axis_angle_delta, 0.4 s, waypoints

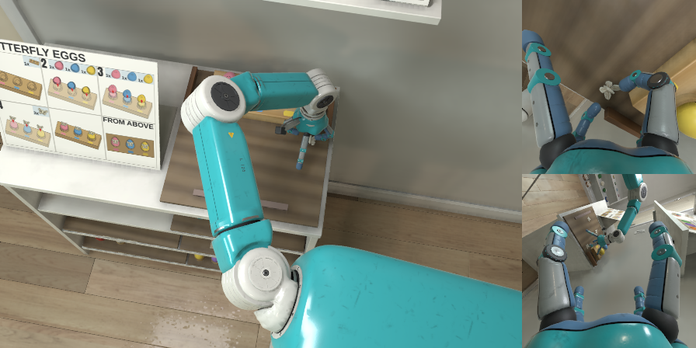R 426 -189 382, -9 95 -29, 90 20 38, 126, tips 0 -73 123, 72 0 123, 0 72 123, -72 0 123. L 499 262 52, -2 1 -100, -1 100 1, 39, tips 0 27 111, 94 0 110, 0 -26 111, -95 0 110. Base. Camera -126 234 1221, 39 9 -92, 26 -97 1

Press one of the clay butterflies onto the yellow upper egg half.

right position: 0.0 0.0 0.0; rotation: 0.19 -0.94 0.28 0.1
left position: 0.7 -0.9 -1.3; rotation: -0.22 -0.04 0.97 4.2; gripper: 3.9; thumb: 0.0 0.0 0.0; index: 0.3 0.0 -0.3; middle: 0.0 0.0 0.0; ring: -0.2 0.0 -0.1
base: 0.0 0.0 0.0
